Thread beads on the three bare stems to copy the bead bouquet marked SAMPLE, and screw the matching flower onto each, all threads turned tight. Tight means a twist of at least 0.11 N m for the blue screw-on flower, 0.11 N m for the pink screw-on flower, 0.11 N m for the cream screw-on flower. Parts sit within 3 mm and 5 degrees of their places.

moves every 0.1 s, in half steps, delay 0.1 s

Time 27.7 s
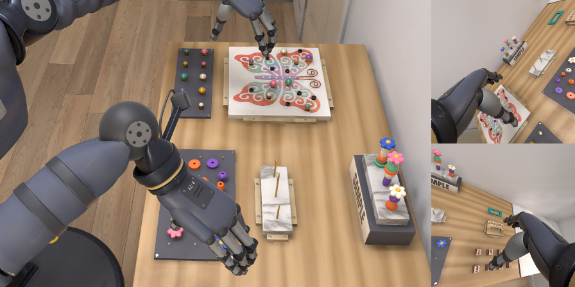C547 R500661352500600500591500458096t515488623i521606624m504606625r487607622l472604602e417633312 L515661472500600500409500542096t515512623i521394624m504394625r487393622l472396602e455657537

hold
Lm500502500
Li498500500m500519499r500511501l500502501
Li496500500m500544485r500542494l502524507
Li495500500m502556462r502564467l506554496
Lm502542456r503552448l507562468
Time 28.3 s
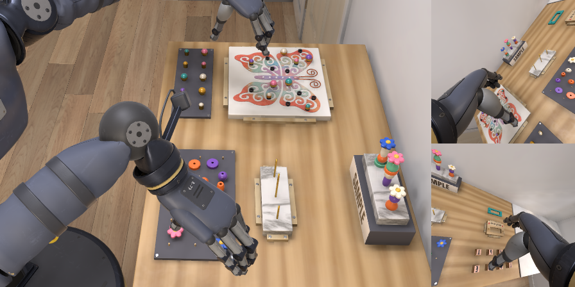C547 R500661352500600500591500458096t515488623i521606624m504606625r487607622l472604602e417633312 L515661472500600500409500542086t515512623i518395624m504426618r487421620l473410608e455657537

Li498500500m502519468r502525456l504539454
Ll502512462
Lm500501494
Lt500499500i500501500m500500495r500499495l501499494
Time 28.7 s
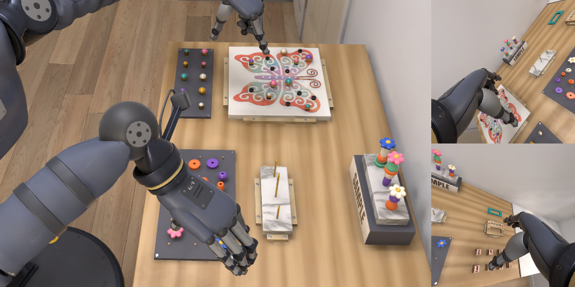C547 R500661352500600500591500458096t515488623i521606624m504606625r487607622l472604602e417633312 L515661472500600500409500542072t515512623i516395624m506457579r490461571l478461563e455657537

L495500488500498500500t500491501i500509501l500500498
L487500473500494500500t500488501i500511501l500500499
L478504451500490498500t500486500i499515496
L471510431500484498500t500488494i499514490
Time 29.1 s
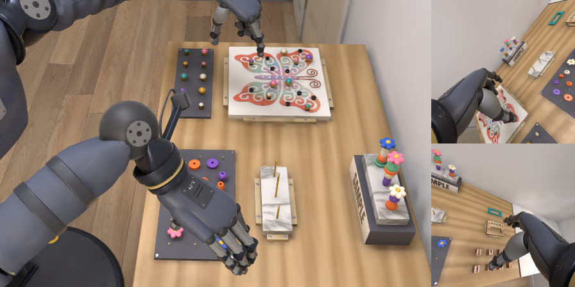C547 R500661353500600500591500458096t515488623i521606624m504606625r487607622l472604602e417633312 L513661468500600500408500539057t515502624i516405625m506456574r490460567l479461560e457658536

L462516414500480500500t500487487i501515483e557520443
L457522404500478500500t500488484i501511487e559502439
L457532402500478500500t501490488i502510493e557490437
L457540404500478500500i500503498e555488433
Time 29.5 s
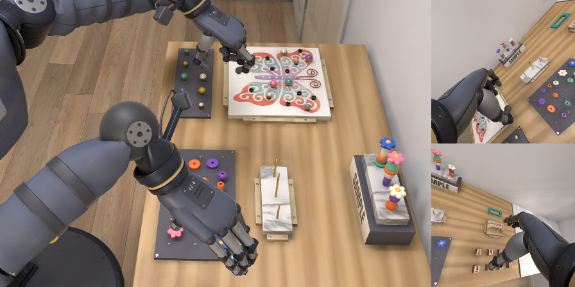C547 R500661352500600500591500458096t515488623i521606624m504606625r487607622l472604602e417633312 L505665450501600500403501525031t516486611i516424609m506456574r490460567l479461560e468661525

L458550408500478500500i500504499e553488427
L460556410500478500500t500496499i500501499e550488422
L462566414500478500500t500495499i501505499m500500499r500500499l500500499e544486420
L464572420500476498500t500497499i500501500m501500500l501500500e540486420
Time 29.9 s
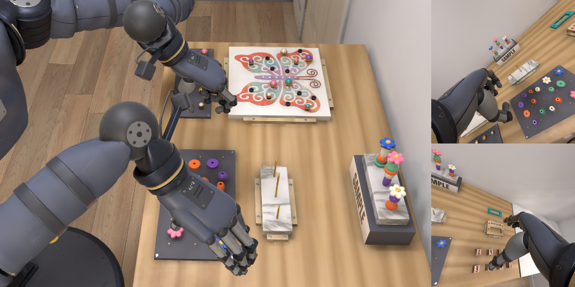C547 R500662353500600500591500458096t515488623i521606624m504606625r487607622l472604602e417633312 L496676430501600501400501509023t516481607i517428607m506456574r490460567l479461560e479659509

L467580428500476498500t500497499i500504499m500500499l500500499e532490418
L469588435500478500500t501492498i501508497m500500497r500500497l500500498e526492421
L473594443500478500500t500499500i500501500m500500501r501500500l500500501e520492423
L478600451500476500500t500502501i499496502r500500501e516496425
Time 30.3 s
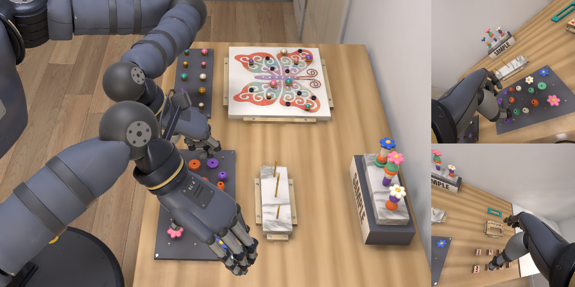C547 R500661352500600500591500458096t515488623i521606624m504606625r487607622l472604602e417633312 L489694415502600501400502492014t517474605i518434605m506456572r490460565l478461558e486656492

L484590463498478500500i499494502m500500502e511492435
L489576477498484500500e508488454
L493556486498488500500e504490466
L496538492500492500500e503494476
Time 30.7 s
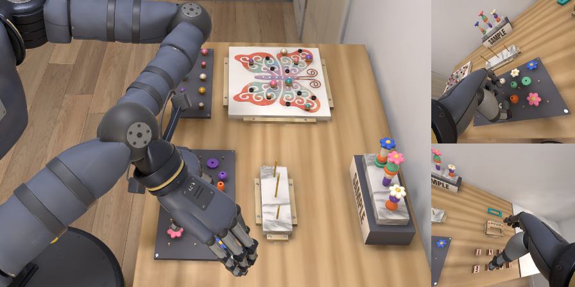C547 R500662352500600500591500458096t515488623i521606624m504606625r487607622l472604602e417633312 L486712408502600501402502478020t516478606i517429607m506457574r490460566l479461560e488654478

L498520496500496500500e501494486
L498510498e502490494
Le502486496
L500500500500500498500
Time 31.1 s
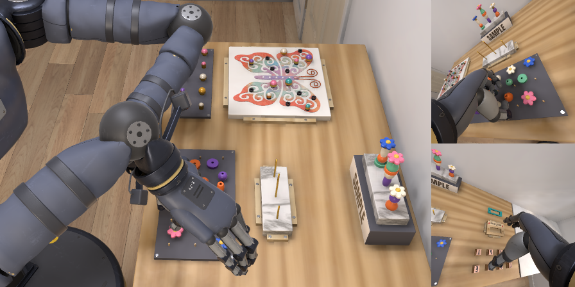C547 R500662352500600500591500458096t515488623i521606624m504606625r487607622l472604602e417633312 L486716408502600501403502475020t516478606i517429607m506457574r490460566l479461560e489653474

Le502490498
hold
hold
L498502500
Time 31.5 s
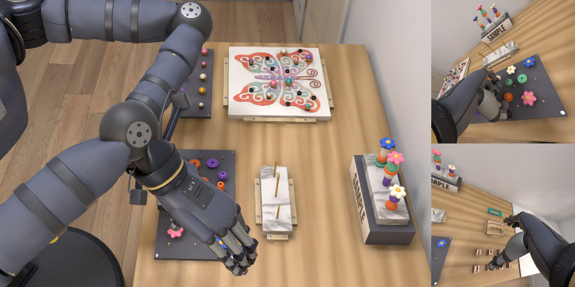C547 R500661352500600500591500458096t515488623i521606624m504606625r487607622l472604602e417633312 L486716407503600501403503475020t516478606i517429607m506457574r490460566l479461560e489651473

L498512502
L498524502
L498528502
L498526502
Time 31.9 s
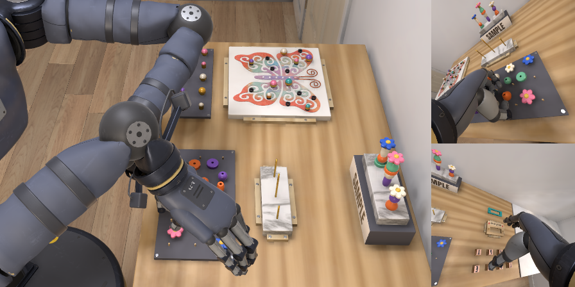C547 R500661352500600500591500458096t515488623i521606624m504606625r487607622l472604602e417633312 L485719408503600501403503476020t516478606i517429607m506457574r490460566l479461560e489652473

L500518500
L500512500t501496500i501504500
L500508500t501495500i501505500
L500506500
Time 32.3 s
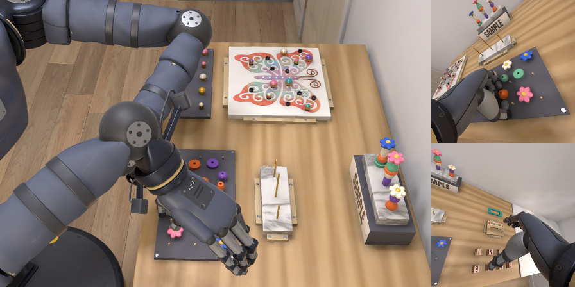C547 R500661352500600500591500458096t515488623i521606624m504606625r487607622l472604602e417633312 L485723408503600501403503475018t517476607i517431607m506457574r490460566l479461560e488655473

L500504500i500505500
R500500500 Lt500498500i500505500
hold
Lt501497500i501505500
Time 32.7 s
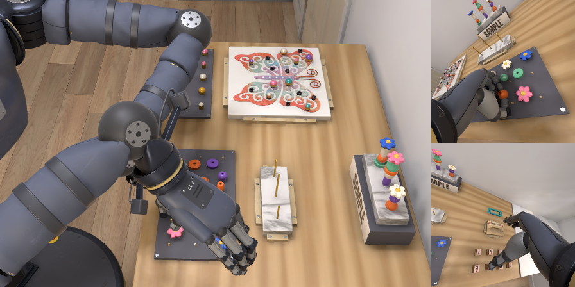C547 R500661352500600500591500458096t515488623i521606624m504606625r487607622l472604602e417633312 L485723408503600501403503476012t517473606i518436608m506457574r490460566l479461560e488655473

Lt500499500i500501500r500500499l500500499
Lt501497499i501503498m500500497r500500497l500500497
L500502500l501500497
Lt500496499i500505498m500500497r500500497
L500500500i500505499m500500497r500500497l501499497
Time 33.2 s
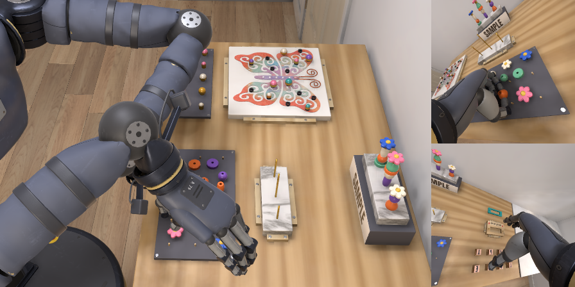C547 R500661352500600500591500458096t515488623i521606624m504606625r487607622l472604602e417633312 L485723408503600501403503475010t518471606i518437607m506457571r490460564l479461557e488655473

L500492502
L500484502t500498499m500500497r500500497e502484502
L506468500500506500500m500500497r500500497l500500498
L512456497500512500500
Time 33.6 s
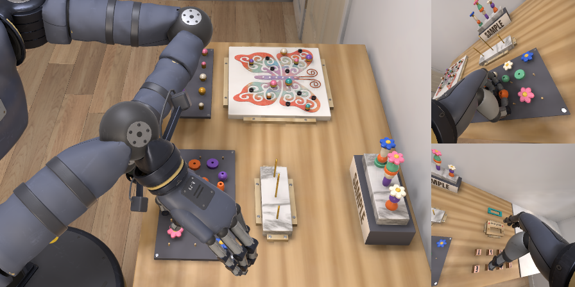C547 R500661352500600500591500458096t515488623i521606624m504606625r487607622l472604602e417633312 L485721408503600501403503476009t518471607i518437608m506457568r490460560l479460555e489654473

L534448496500520500500m500500497r500499498l500499498
L556448493500528500500
L578454490500534500500e496460550
L590462490500538500500m500499499r500499499e492464550
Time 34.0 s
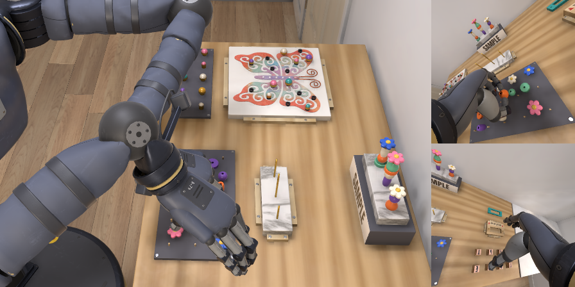C547 R500661352500600500591500458096t515488623i521606624m504606625r487607622l472604602e417633312 L494711407503600500400503493009t518471607i518437608m506456565r490459558l479459553e489646479

L596470489500538500500e492474544
L596476489500538500500e492482540
L600480489498538500500e493488528
L598486491498538500500e495496520
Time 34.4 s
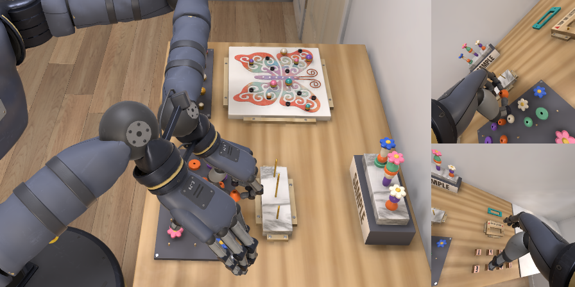C547 R500661352500600500591500458096t515488623i521606624m504606625r487607622l472604602e417633312 L514704404503600500402502520010t518471607i518437608m506456564r490458557l479459552e487640488

L584488492498532498500e498496506
L566494493498526498500
L546498494498518500500
L528500497500510500500
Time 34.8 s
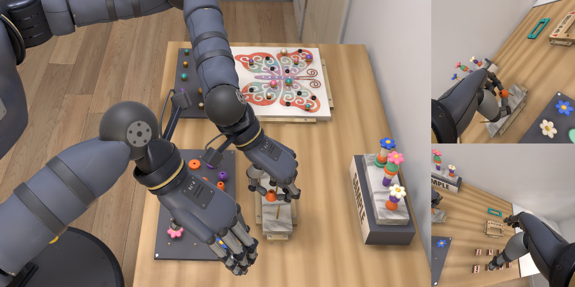C547 R500661352500600500591500458096t515488623i521606624m504606625r487607622l472604602e417633312 L531702402502600499409503541010t518471607i518437608m506456564r490458557l479459552e487639490

L514500497500504498500
L506502498
L502500500500502500500
hold
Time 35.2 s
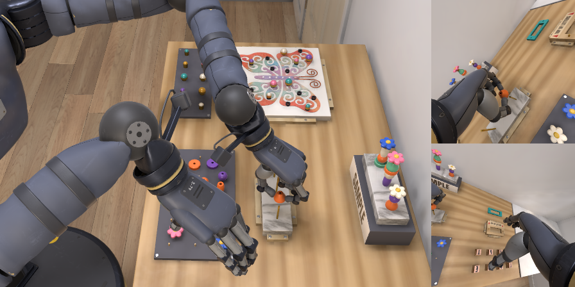C547 R500661352500600500591500458096t515488623i521606624m504606625r487607622l472604602e417633312 L534703401503600499410503544010t518471607i518437608m506456564r490458557l479459552e487640490

hold
L500500500
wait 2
L500516500
L500530500
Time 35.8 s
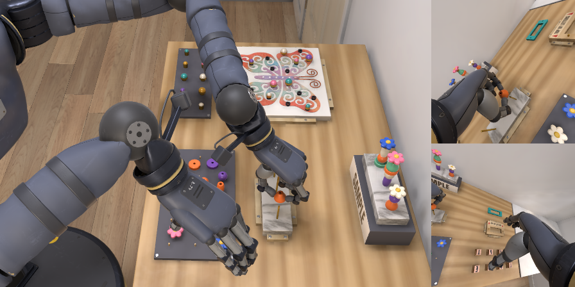C547 R500661352500600500591500458096t515488623i521606624m504606625r487607622l472604602e417633312 L534703401503600499411503545010t518471607i518437608m506456564r490458557l479459552e487640490

L500530500
L500520500
L500512500
L500512500
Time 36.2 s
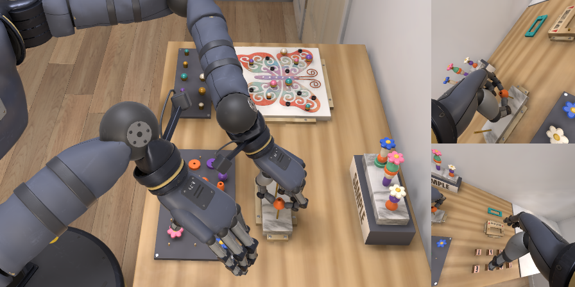C547 R500661352500600500591500458096t515488623i521606624m504606625r487607622l472604602e417633312 L534708401503600499411503545010t518471607i518437608m506456564r490458557l479459552e487643489

L500514500
L500516500t498498498i501505497r499499500
L500522500
L500530500
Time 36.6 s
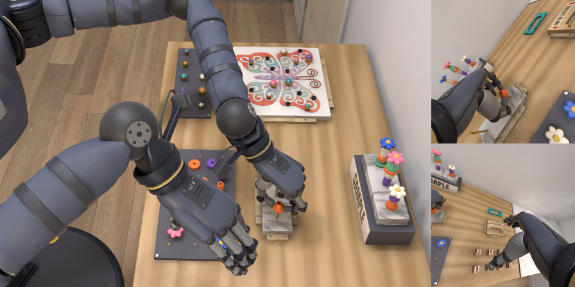C547 R500661352500600500591500458096t515488623i521606624m504606625r487607622l472604602e417633312 L534711401503600499411503545010t517471606i518437608m506456564r490458557l479459552e487644489

L500536500
L500534500t500499499i501504498
L500524500t500499500i500501500
L500512500t500501500i500499500e500502498
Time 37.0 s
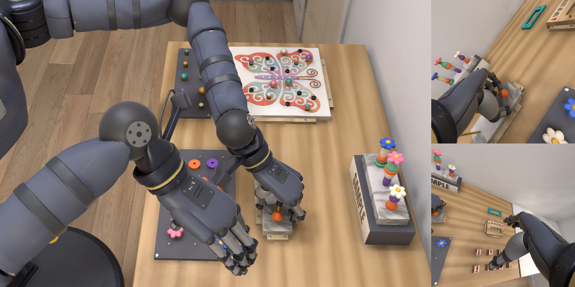C547 R500661352500600500591500458096t515488623i521606624m504606625r487607622l472604602e417633312 L534719401502600499411503545010t517471606i518437608m506456564r490458558l478459552e487648488

Lt500503500i500498500e500496500
Lt500504501i500496500
Lt499505500i499495500
Lt500502500i499495500m500501503r500500502l500500502
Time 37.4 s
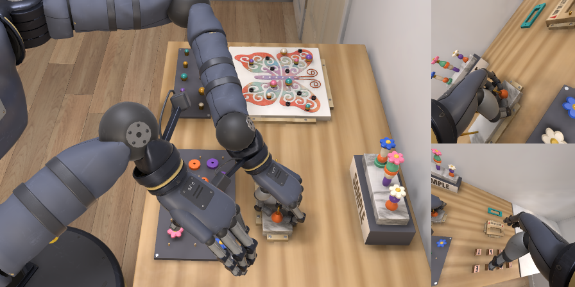C547 R500662352500600500591500458096t515488623i521606624m504606625r487607622l472604602e417633312 L534720401502600499411503545014t517474607i518434608m506456564r490458558l478459552e488648487

Li499497500m500501506r500500503
Li500499500m500501507r500500504l501502503
R498500498 L500496500m500500506r500502505l501502503
R491500486 L500482500m500500504l500500503
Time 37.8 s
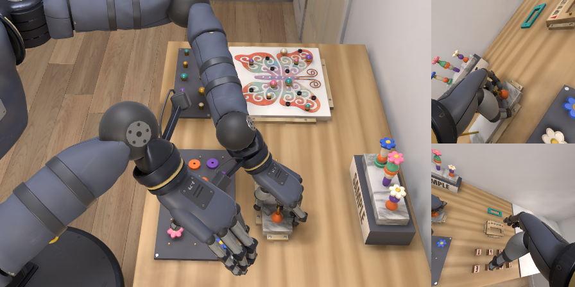C547 R500661352500600500591500458096t515488623i521606624m504606625r487607622l472604602e417633312 L534719401503600499411503545017t516475607i517430608m506457570r490458561l478460555e488648487

R480500469 L500464500500498500500m500500503r500502504l500500503
R463500446 L496450498500494500500r500500502
R453500428 L490446496500490500500t500504500i500497500l501501502
R448500420 L480460495500480500500r500500501e502476492
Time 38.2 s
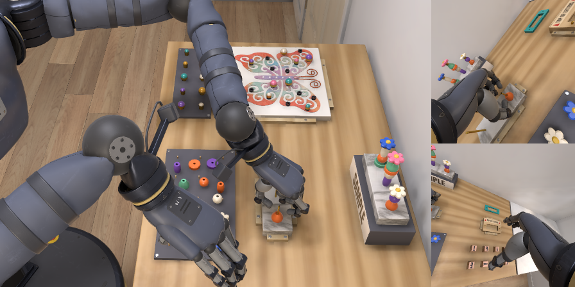C547 R494662344500600500591500458096t515488623i521606624m504606625r487607622l472604602e412634307 L534711401503600499409503542017t517475607i517430608m506457574r490460565l478460559e487645488

R448498422 L472478495500470500500
R455498430 L468490494500464500500
R461500440 L466496494500464500500
R474500459 L464498494500464500500
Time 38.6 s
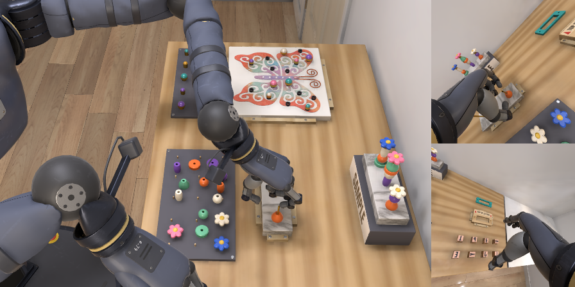C547 R484661329500600500591500458096t515488623i521606624m504606625r487607622l472604602e398636297 L528707400503600499402503521022t517479607i517427608m506457574r490460566l479461559e488642486

R485500477 L464500494500464500500
R494500490 L464502494502464500500e504496462
R498500496 L464504494502464500500
L464502494500464502500
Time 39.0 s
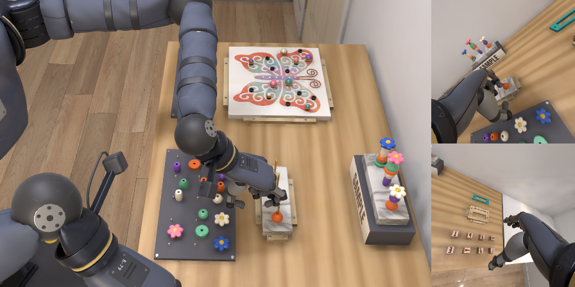C547 R481662324500600500591500458096t515488623i521606624m504606625r487607622l472604602e392637294 L520707399504600500400504495022t517479607i517427608m506457574r490460566l479461559e489643479

L464502492500464502500
L464504494502464500500
L464506494502466500500
L466506494500466500500
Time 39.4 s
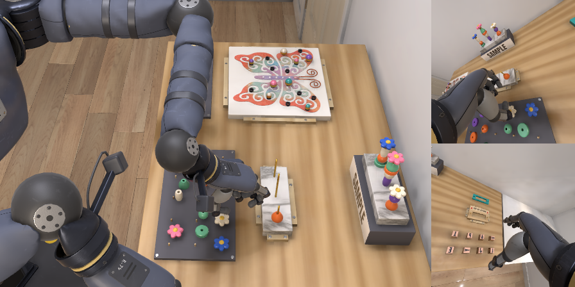C547 R481661324500600500591500458096t515488623i521606624m504606625r487607622l472604602e392637294 L512708398503600501405503469022t517479607i517427608m506457574r490460566l479461559e489644470

L466508494500464500500e498506458
L466510494500464502500e496500454
L466510494500464502500e496490454
L466512494500464500500e496488456
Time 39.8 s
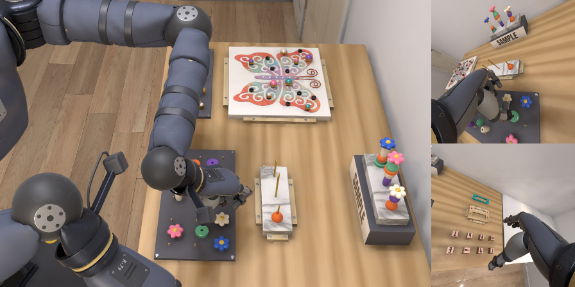C547 R481661324500600500591500458096t515488623i521606624m504606625r487607622l472604602e392637294 L505709397502600501416503445022t517479607i517427608m506457574r490460566l479461559e489646461

L466514494502464500500e494492458
L470514493502466500500e492494458
L472518495500466500500e492496460
L476518497500470500500e495502474
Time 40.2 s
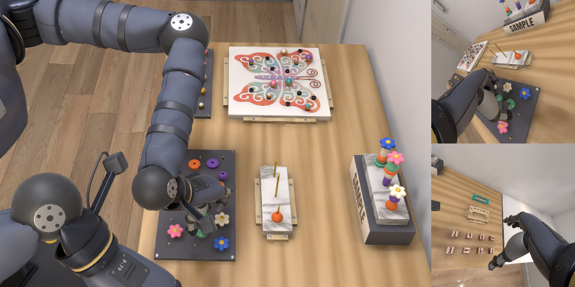C547 R481661324500600500591500458096t515488623i521606624m504606625r487607622l472604602e392636294 L498712396503600503433504425022t517479607i517427608m506457574r490460566l479461559e487644452

L484518497500476502500e495510482
L490512498500484502500
L494508500500490500500
L498504500500494500500
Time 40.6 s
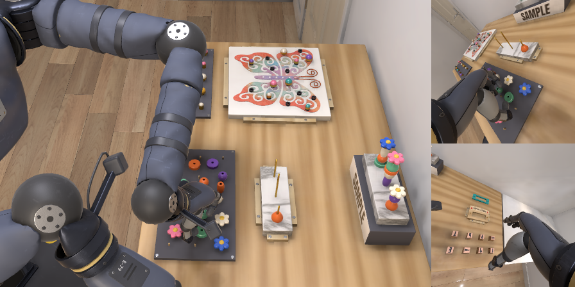C547 R481662324500600500591500458096t515488623i521606624m504606625r487607622l472604602e392637294 L495716395502600503446503416022t517479607i517427608m506457574r490460566l479461559e486645448

hold
hold
hold
hold
L498512500
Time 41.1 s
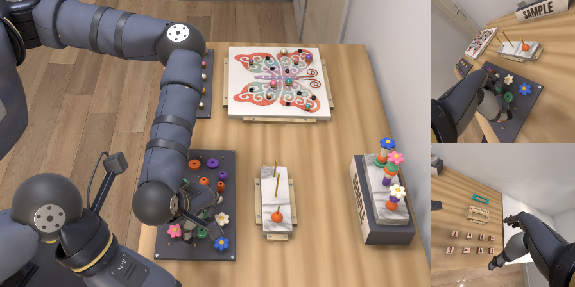C547 R481661324500600500591500458096t515488623i521606624m504606625r487607622l472604602e392637294 L494716395502600503448503415022t517479607i517427608m506457574r490460566l479461559e486646447

L498524500
L498528500
L500524500
L500520500
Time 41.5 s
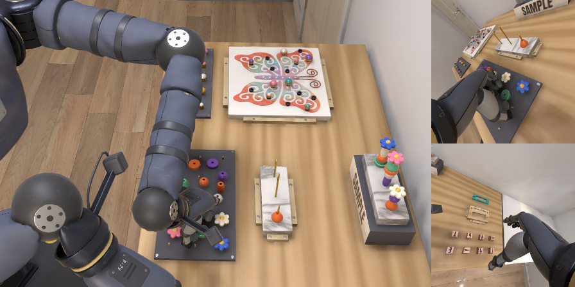C547 R481661324500600500591500458096t515488623i521606624m504606625r487607622l472604602e392637294 L494721395501600503448503415022t517479607i517427608m506457574r490460566l479461559e485648447

L500512500t500496500i500505500
L500508500t501495500
L502508502i500505500
Li501505500
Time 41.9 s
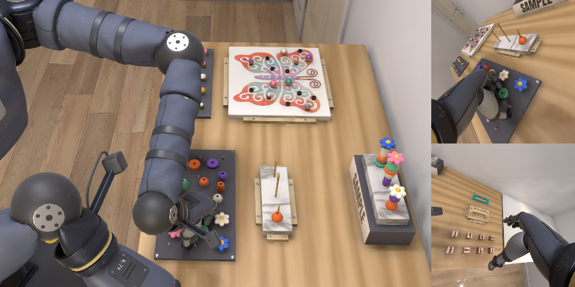C547 R481661324500600500591500458096t515488623i521606624m504606625r487607622l472604602e392637294 L494723395502600503448503415017t516476606i517432608m506457574r490460566l479461559e485650446

Li501505500
Lt502498500i501505500
Lt501501500i500501499
Lt501498499i500502498m500500499r500499498l500500499
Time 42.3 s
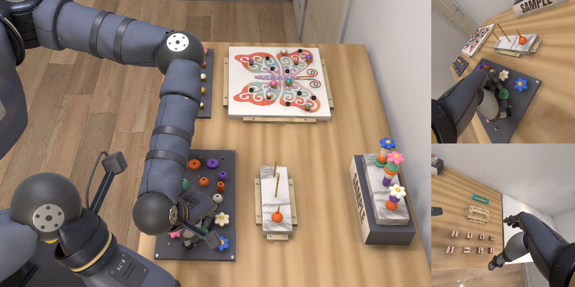C547 R481661324500600500591500458096t515488623i521606624m504606625r487607622l472604602e392637294 L494723395502600503448503415013t516475606i518436608m506457574r490460566l479461559e485650446

L502496500t501497499i500503498m500500497r500500497l500500497
L502488500t501496499i500504499l501500497
L502478500500504500500i501504499m500500497r500500497
L500468502500512500500i501505499m500500497r500500497l501499498
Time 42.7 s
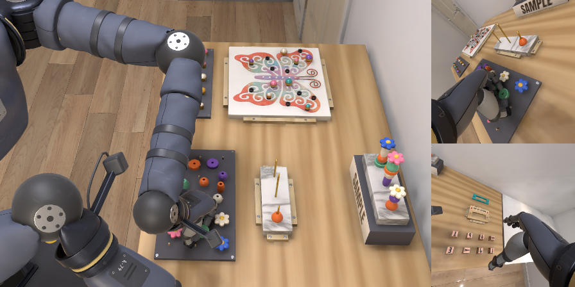C547 R481662324500600500591500458096t515488623i521606624m504606625r487607622l472604602e392637294 L494722395502600503447503415012t517473606i518436608m506457571r490460563l479461557e485650447

L504462506500520500500m500500497l500500498
L511460512500528500500m500500497r500500497l500500498e507452526
Re500500500 L519460517500532500500m500500497l500500498e505432530
L525462523500534500500e506442542
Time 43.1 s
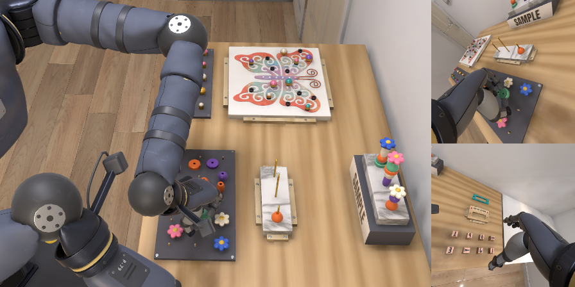C547 R481661324500600500591500458096t515488623i521606624m504606625r487607622l472604602e392636294 L496713396502600503434503425011t517473607i518436608m506457568r490460560l479461554e486643450

L527468527500536502500m500499498r500499498l500499498e507462556
L531468527500536500500e505464558
L533474530500536500500
L535476530500536500500m500499499r500499499l500499500
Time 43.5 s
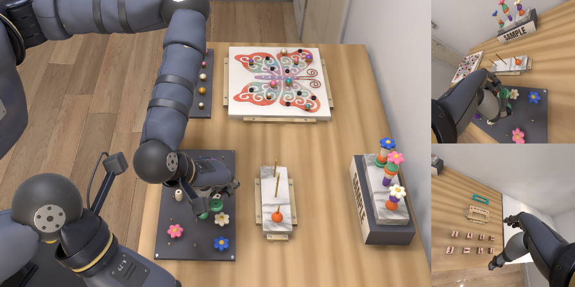C547 R481662324500600500591500458096t515488623i521606624m504606625r487607622l472604602e392637294 L502707402503600502417503445012t517473607i518436608m506456565r490459558l478460552e488633460

L536478532500536500500
L536482532500536500500
L538482532500536500500
L538484532500536500500
